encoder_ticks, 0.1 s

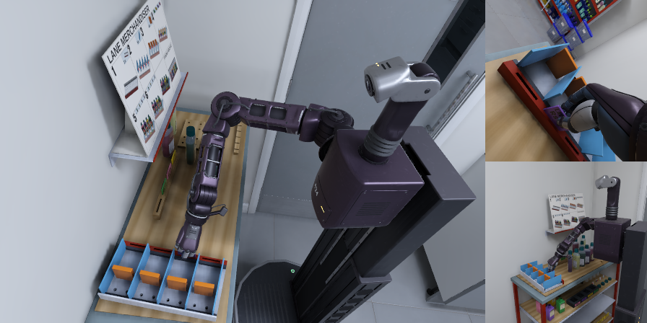R joints 85 29 -122 102 48 -22 16, 472 3 69, 25 -6 -97, 17 99 -1, 0, tips 13 33 105, 20 46 105, 5 45 106, -8 36 47, -18 36 43. Torso joints 782. Base. Camera 447 432 954, -15 -66 -73, -99 10 12
3012,2375,657,3203,2590,1794,2232,0,13,33,105,20,46,105,5,45,106,-8,36,47,-18,36,43,782,0,0,2048

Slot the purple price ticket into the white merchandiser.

3007,2373,659,3201,2587,1794,2233,0,14,46,100,18,40,102,4,38,102,-9,35,47,-18,36,43,782,0,0,2048
